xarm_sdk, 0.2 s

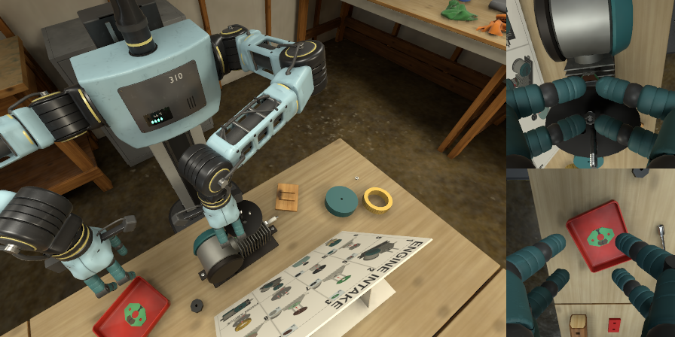R 411 -266 216, 0 0 -100, 100 0 0, 41, tips 18 -29 131, 19 29 131, -19 28 131, -19 -29 131. L 443 -35 181, 0 0 -100, -99 14 0, 6, tips 19 11 109, 19 -11 109, -19 -12 109, -19 11 109. Base. Camera 706 -87 723, -54 28 -79, 54 84 -7
right.set_servo_cartesian([411.0, -266.0, 216.5, 180.0, -0.2, 90.0])
right.set_gripper_position(315)
right.move_thumb(18.3, -28.7, 131.2)
right.move_index(18.6, 28.9, 131.0)
right.move_middle(-18.6, 28.4, 131.0)
right.move_ring(-18.6, -28.7, 130.8)
left.set_servo_cartesian([443.1, -34.7, 180.6, 179.7, 0.2, -98.0])
left.set_gripper_position(47)
left.move_thumb(18.7, 11.3, 109.2)
left.move_index(18.6, -11.1, 109.1)
left.move_middle(-18.6, -11.6, 109.2)
left.move_ring(-18.6, 11.3, 109.2)
base.move(0.0, 0.0, 0.0)

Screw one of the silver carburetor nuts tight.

right.set_servo_cartesian([410.9, -265.8, 216.4, 180.0, -0.1, 90.0])
right.set_gripper_position(318)
right.move_thumb(18.3, -29.0, 131.2)
right.move_index(18.6, 28.7, 131.1)
right.move_middle(-18.6, 28.6, 130.8)
right.move_ring(-18.6, -28.8, 130.6)
left.set_servo_cartesian([454.7, -32.0, 180.9, 179.9, -0.2, -60.0])
left.set_gripper_position(52)
left.move_thumb(18.7, 10.9, 109.3)
left.move_index(18.6, -11.0, 109.0)
left.move_middle(-18.6, -11.1, 108.8)
left.move_ring(-18.6, 11.2, 108.8)
base.move(0.1, 0.0, 0.0)
